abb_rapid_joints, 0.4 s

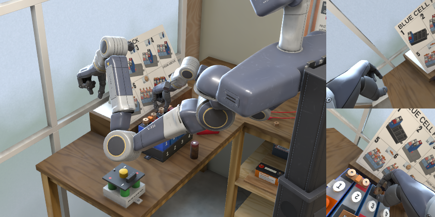R joints -5 42 -36 78 9 -79 25, 568 36 145, 0 0 -100, 96 29 0, 4, tips 8 33 124, 22 60 126, 6 44 74, -10 41 66, -21 40 59. L joints 45 63 -38 96 33 -105 24, 547 334 324, 0 0 -100, -97 -26 0, 14, tips 15 -26 125, 15 -67 125, 6 -44 74, -10 -40 66, -22 -39 59. Torso joints 631. Base. Camera -666 954 1085, 68 -51 -52, -60 -80 1
T_ROB_R: MoveAbsJ [-5.2,42.5,-35.7,78.5,9.2,-79.2,25.1], vmax, fine, tool0;
T_ROB_R: g_MoveTo 4.2;
T_ROB_R: Set_thumb [8.5,32.6,124.4];
T_ROB_R: Set_index [21.9,59.5,125.6];
T_ROB_R: Set_middle [6.3,44.1,73.5];
T_ROB_R: Set_ring [-10.0,41.0,65.6];
T_ROB_R: Set_little [-20.9,39.6,59.2];
T_ROB_L: MoveAbsJ [45.1,63.1,-38.2,95.6,33.3,-105.1,24.4], vmax, fine, tool0;
T_ROB_L: g_MoveTo 13.8;
T_ROB_L: Set_thumb [15.4,-26.5,124.6];
T_ROB_L: Set_index [15.3,-66.9,125.2];
T_ROB_L: Set_middle [6.5,-43.6,74.1];
T_ROB_L: Set_ring [-9.7,-40.0,65.8];
T_ROB_L: Set_little [-21.5,-38.8,59.4];
Set_torso [631.2];
Set_base [0.0,0.0,0.0];

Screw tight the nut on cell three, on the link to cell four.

T_ROB_R: MoveAbsJ [-5.2,42.5,-35.7,78.6,9.1,-79.3,25.2], vmax, fine, tool0;
T_ROB_R: g_MoveTo 0.0;
T_ROB_R: Set_thumb [16.4,30.8,124.3];
T_ROB_R: Set_index [15.2,61.8,125.5];
T_ROB_R: Set_middle [6.3,44.1,72.7];
T_ROB_R: Set_ring [-10.1,41.0,64.8];
T_ROB_R: Set_little [-20.5,39.6,59.3];
T_ROB_L: MoveAbsJ [45.2,63.1,-38.2,95.7,33.3,-105.2,24.4], vmax, fine, tool0;
T_ROB_L: Set_thumb [15.5,-26.3,124.7];
T_ROB_L: Set_index [15.1,-66.8,125.1];
T_ROB_L: Set_middle [6.4,-43.6,73.8];
T_ROB_L: Set_ring [-9.7,-40.2,65.7];
T_ROB_L: Set_little [-21.1,-38.8,58.7];
Set_base [0.1,-0.2,0.0];
